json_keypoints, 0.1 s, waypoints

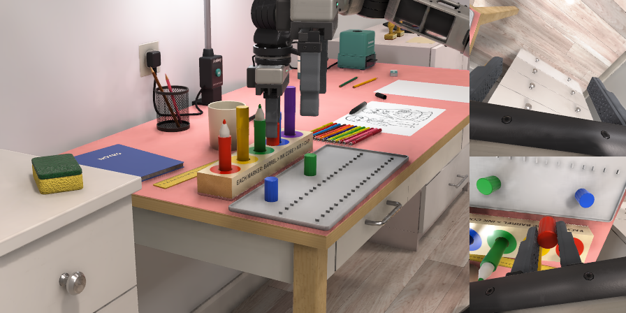R 482 -76 867, 0 0 -100, -1 100 0, 23. L 376 322 1022, 0 0 -100, 0 100 0, 110. Base. Camera 306 1178 1212, 18 -94 -30, -98 -19 -1
{"right": {"points": [481.9, -76.1, 987.3, 481.9, -97.4, 867.3, 481.5, -54.7, 867.3]}, "left": {"points": [375.9, 321.6, 1141.8, 375.9, 386.6, 1021.8, 376.0, 256.6, 1021.8]}, "base": [0.0, 0.0, 0.000]}

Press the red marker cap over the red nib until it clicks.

{"right": {"points": [516.6, -62.7, 1018.3, 516.4, -79.0, 898.3, 516.2, -46.5, 898.3]}, "left": {"points": [375.3, 322.2, 1142.2, 375.3, 387.2, 1022.2, 375.5, 257.2, 1022.2]}, "base": [0.3, 0.1, 0.001]}
